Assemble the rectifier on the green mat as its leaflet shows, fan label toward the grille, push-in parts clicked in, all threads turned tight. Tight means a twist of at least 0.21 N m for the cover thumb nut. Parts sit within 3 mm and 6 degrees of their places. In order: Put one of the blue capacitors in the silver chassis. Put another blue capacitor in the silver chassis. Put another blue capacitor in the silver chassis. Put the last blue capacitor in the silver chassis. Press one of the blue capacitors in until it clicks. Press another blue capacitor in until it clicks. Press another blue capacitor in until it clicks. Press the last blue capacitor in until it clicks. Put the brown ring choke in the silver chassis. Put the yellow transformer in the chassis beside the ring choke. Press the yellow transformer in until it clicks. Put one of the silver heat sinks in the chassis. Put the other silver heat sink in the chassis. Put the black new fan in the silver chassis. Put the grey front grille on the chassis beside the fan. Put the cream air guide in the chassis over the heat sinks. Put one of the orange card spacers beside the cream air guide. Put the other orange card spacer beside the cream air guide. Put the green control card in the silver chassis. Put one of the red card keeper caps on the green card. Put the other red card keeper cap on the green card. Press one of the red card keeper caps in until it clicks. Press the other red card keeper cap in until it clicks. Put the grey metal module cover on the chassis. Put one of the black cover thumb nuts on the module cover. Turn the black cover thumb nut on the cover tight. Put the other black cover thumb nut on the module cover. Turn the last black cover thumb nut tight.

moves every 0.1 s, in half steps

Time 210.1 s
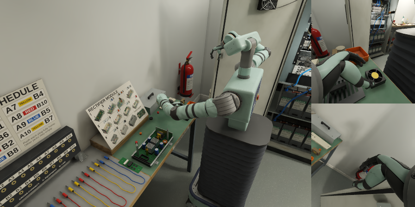C535 R612656632500600500426500567039t513514605i520564606m505565605e697642612 L543735562557571458440500420053t512493605i520428606m506428606e525689496

hold
hold
hold
L510518491t500505500i500495500m500495500
L516536485
L516536485
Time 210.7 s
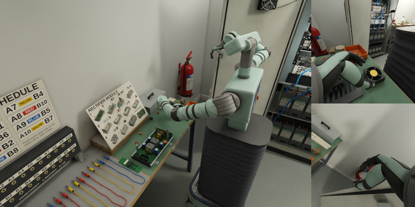C535 R612656632500600500426500567039t513514605i520564606m505565605e697642613 L544740560557571458440500420060t512497605i520425606m506425606e526691495

L513530486
L508516491i500499500
hold
hold
hold
Lt500495500i500504500m500505500
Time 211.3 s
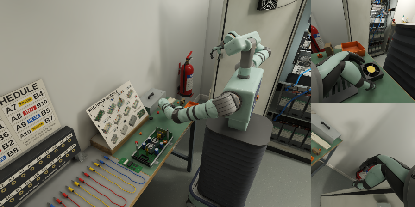C535 R612656632500600500426500567039t513514605i520564606m505565605e697642613 L546744559557571458440500420062t512498605i520423606m506423606e528694494

hold
Li500504500m500505500
Lt500496500i500504500m500505500
Lt500496500i500504500m500505500
Lt500496500i500504500m500505500
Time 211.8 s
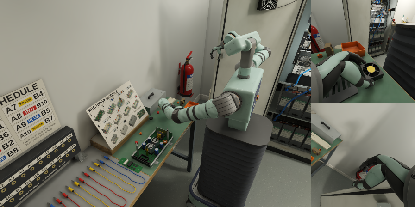C535 R612656632500600500426500567039t513514605i520564606m505565605e697642613 L546744559557571458440500420048t513492605i520431606m506432606e528694494

Lt500501500i500504500m500501500
Li500504500
Li500505500
Lt500494500i500501500m500503499
Lt501485499i499504499m500507498
Lt502478497i499508499m499510498
L501484498t501479497i499509499
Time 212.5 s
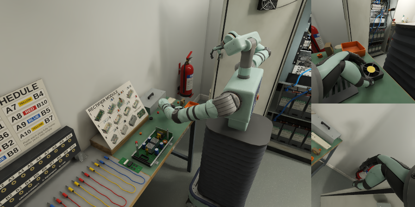C535 R612656632500600500426500567039t513514605i520564606m505565605e697642613 L546744559557571458440500420045t513491605i520433605m505433605e528694494

L501462498t501478496i499511498m499512497
L499438496m500512497
L499412496
L501400498
L501398498
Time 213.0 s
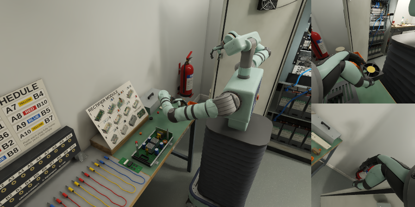C535 R612656631500600500426500567039t513514605i520564606m505565605e697642613 L546723559556571458440500420045t512491604i520433605m505433605e521687489

L501408498
L501424496
L499448496
hold
L501494498
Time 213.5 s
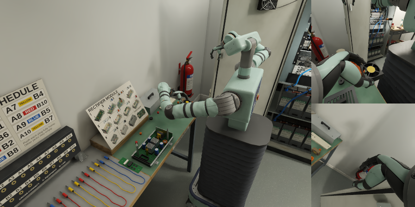C535 R612656632500600500426500567039t513514605i520564606m505565605e697642612 L546710559556571458440500420045t512491604i520433605m505433605e516680488

hold
hold
B500502500
B500508500
B500517500
B500526500
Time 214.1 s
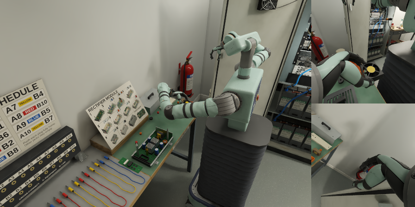C535 R611656630500600500426500567039t513514605i520564606m505565605e695642610 L545710557556571457440500420045t512491604i520433605m505433605e514680484

B500535500
B500543500
B501550500
B501555500
B500560499
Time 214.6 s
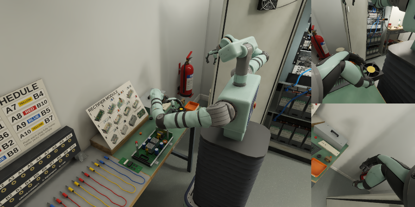C535 R599656610500600500426500567039t513514605i520564606m505565605e682642589 L532710537557571458440500420045t512491604i520433605m505433605e501680463

B500564499
B501567500
B501569500
B500569500
B500567500
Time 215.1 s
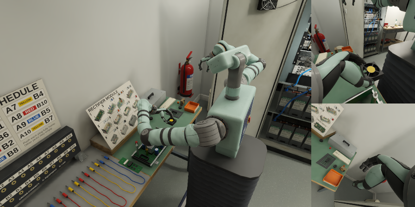C535 R577656576500600500426500567039t513514605i520564606m505565605e663642557 L511710503557571458440500420045t512491604i520433605m505433605e481680433

B500565500
B500562500
B500557500
B501550500
B501544500
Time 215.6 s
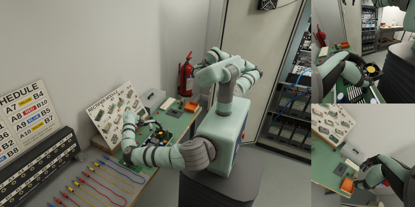C535 R560655548500600500426500567039t513514605i520564606m505565605e645642529 L493710475557571458440501420045t512491604i520433605m505433605e464680405

B500537500
B500529500
B500520500
B500511500
hold
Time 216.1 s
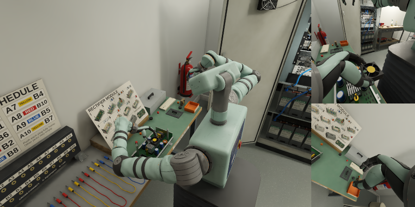C535 R552655535500600501426500567039t513514605i520564606m505565605e638642517 L486710463557571458440501420045t512491604i520433605m505433605e456680393

hold
hold
hold
hold
hold
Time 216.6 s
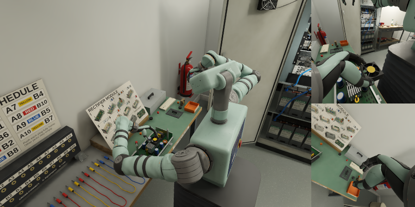C535 R553656537500600500426500567039t513514605i520564606m505565605e638642517 L486710464556571458440500420045t512491604i520433605m505433605e456680393

L493490492506506505500
L490486493510514512500
L489498491519528522500
L488512489529540529500
L488516487538546531500
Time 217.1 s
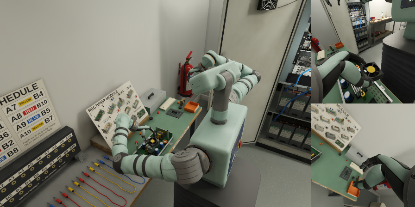C535 R553656537500600500426500567039t513514605i520564606m505565605e638642517 L483710462541581458428500431045t512491604i520433605m505433605e456678394

L487516485542546529500
L489514482543546525500
L489514484546546522500
L490514486547546518500
L489514484548548513500
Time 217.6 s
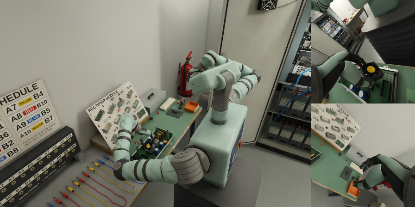C535 R552656537500600500426500567039t513514605i520564606m505565605e638642517 L478716460503600492404500473045t512491604i520433605m505433605e457684389

L489516484548548507500
L487518485549546502500
L485518484549546498500
L485520484549548496500e528548475
L483522486550546492500
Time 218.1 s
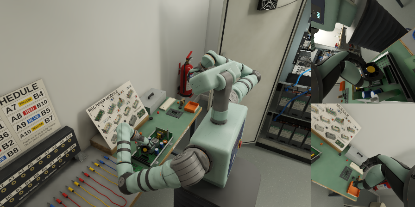C535 R553656537500600500426500567039t513514605i520564606m505565605e638642517 L474721458507593537402501518045t512491604i520433605m505433605e462697380

L482524487546544487500
L480524487541542484500t500478497i500510499
L482524489533536486500
L487524491522524489500
L492524494513514494500
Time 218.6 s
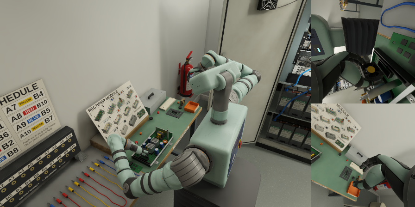C535 R552656537500600500426500567039t513514605i520564606m505565605e638642517 L470728456536573559414501551045t511491605i521434605m506433605e467702379

L497514497
hold
hold
hold
L501500498
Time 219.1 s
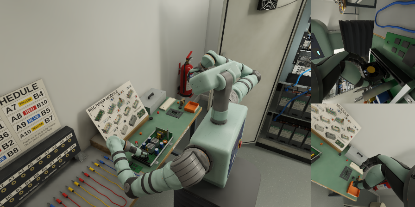C535 R553656537500600500426500567039t513514605i520564606m505565605e638642517 L470730456537571560415500553045t511491605i521434605m506433605e467702380

L503504497499500498500t502478496
L503506497
L501506498
L501506498
L501506498
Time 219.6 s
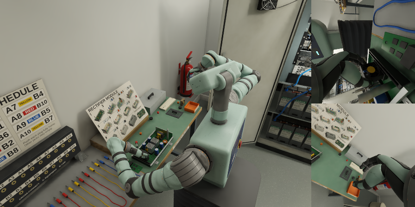C535 R553656537500600500426500567039t513514605i520564606m505565605e638642517 L471733456538571559415501553045t512491605i521434605m506433605e468703380

L501508498
L499512498
L499512498
L501510498
Lt503478496
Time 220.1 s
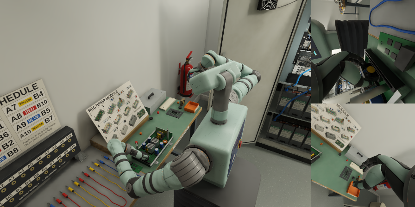C535 R553656537500600500426500567039t513514605i520564606m505565605e638642517 L471736456538571560415501553045t512491604i521434605m506433605e469704381

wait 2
Lt501489499i499505499m500506499
Lt499500500i500501500m500501500
Lt500501500i500499500m500499500
Lt500501500i500498500m500498500
Lt500501500i500497500m500498500
Lt500502500i500497500m500497500
Lt501507500i500492500m500492500
Lt501505500
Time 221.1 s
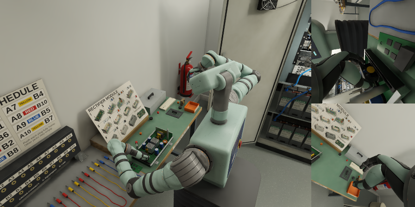C535 R552656537500600500426500567039t513514605i520564606m505565605e638642517 L471736456538571559415501553058t512497605i520426605m506426605e469704381

Lt501503500
hold
L496486493t501501500
L491462484
L491434482
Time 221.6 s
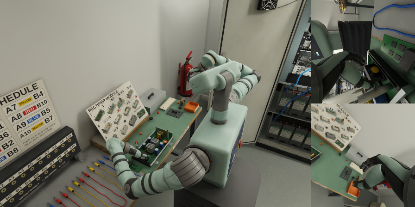C535 R552656537500600500426500567039t513514605i520564606m505565605e638642517 L469731454538571559415501553062t513498605i520423605m506423605e468703379

L494410487e468468484
L498404492
L501414496
L501440498
L499474498
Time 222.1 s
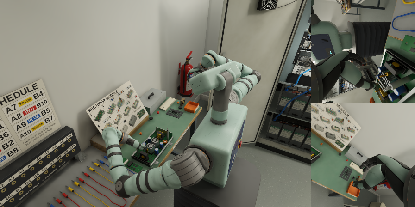C535 R553656537500600500426500567039t513514605i520564606m505565605e638642517 L469711453538571559415501553062t513498605i520423605m506423605e459694376

L499492498
hold
hold
B500498500
B500490500
B500480500
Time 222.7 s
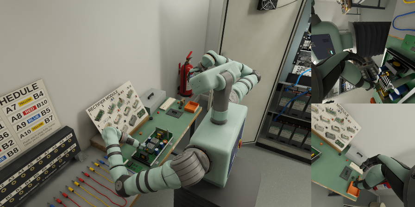C535 R553655537500600500426500567039t513514605i520564606m505565605e639642519 L469711453538570560415501553062t513498605i520423605m506423605e460693378

B499470500
B499461500
B499453501
B499446501
L502498499 B499440500
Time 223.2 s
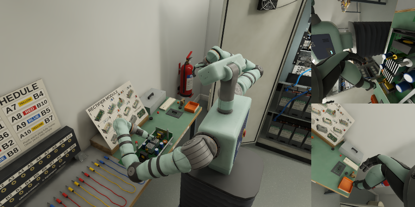C535 R565656557500600500426500567039t513514605i520564606m505565605e651642538 L482711473538571560415501553062t513498605i520423605m506423605e473693397

B499436500
B499434501
B499433501
B499434500
B499437500
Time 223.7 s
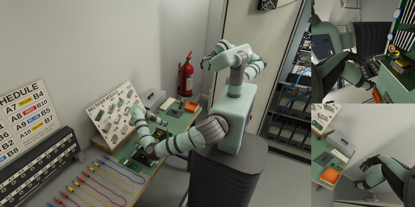C535 R585656588500600500426500567039t513514605i520564606m505565605e670642569 L502711504538571560415501553062t513498605i520423605m506423605e492694427

B499442500
B499448501
B499455501
B499463500
B500472500
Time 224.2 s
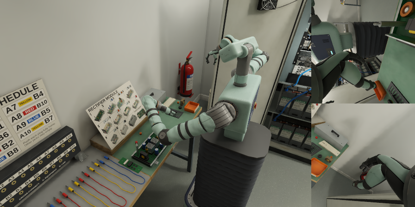C535 R600656611500600500426500567039t513514605i520564606m505565605e685642592 L516711527538571559415501553062t513498605i520423605m506423605e507694449

B500482500
hold
hold
hold
hold
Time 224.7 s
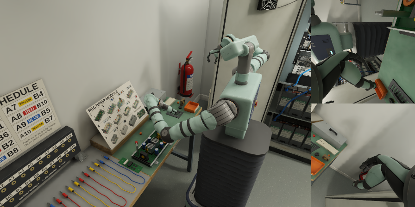C535 R601656614500600500426500567039t513514605i520564606m505565605e687642596 L518711530538571560415501553062t513498605i520423605m506423605e509694453

hold
hold
hold
hold
hold
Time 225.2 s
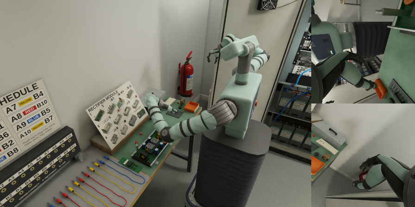C535 R602656615500600500426500567039t513514605i520564606m505565605e687642596 L519711531538571560415501553062t513498605i520423605m506423605e509694454

hold
L504498515494490502500t500498500i500503500m500502500
L511500536488478501500t500492500i500508500m500508500
L515510550479462500500t500488500i500512500m500512500
L518520555471448500500t500489500i500512500m500512500
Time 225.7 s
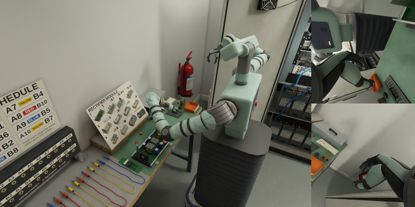C535 R602656614500600500426500567039t513514605i520564606m505565605e687642596 L519712536531575559410504542053t513494605i520429605m506428605e511695458

L516524554468442497500t500490500i500507500m500510500
L515522550469440492500t500497500i500505500m500505500
L513522546470440490500t500497500i500504500m500503500
L512522547471440486500t500497500e523516522
L512522547472438483500t500495499i499502499m500503499e524516524
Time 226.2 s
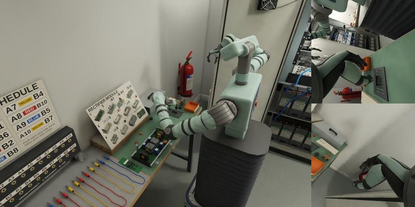C535 R602656614500600500426500567039t513514605i520564606m505565605e687642596 L523720552507591541403516481030t513483605i520441605m506440605e517699465

L512522547474438481500t500498500i499500500m500501500e523514522
L510524549476440476500t500496500i500502500m500502500
L508526550480442475500t500490498i500505499m500504499e516508520
L508526550484446475500t500501500i500499500m500499500e504498513
L509526545489454478500t500503500e499492511
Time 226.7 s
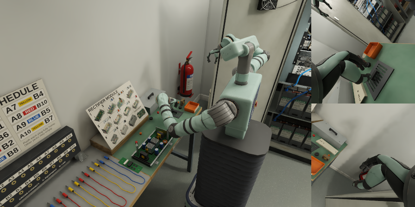C535 R602656614500600500426500567039t513514605i520564606m505565605e687642596 L525728565511596524433525430019t513475604i520444605m506444604e521701471

L506526536494466485500i500497501e506498513
L505524524497480490500e512506513
L503514510501490496500e510506507
L502502501
hold
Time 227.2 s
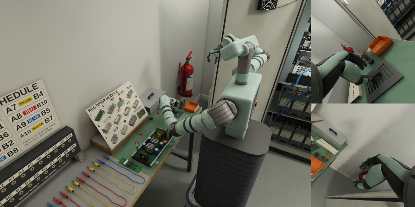C535 R602656614500600500426500567039t513514605i520564606m505565605e687642596 L527733572515596523449528419027t513480604i520441606m506441605e523701473

hold
L502520499500500500500
L503540503
L506542505
L505532503
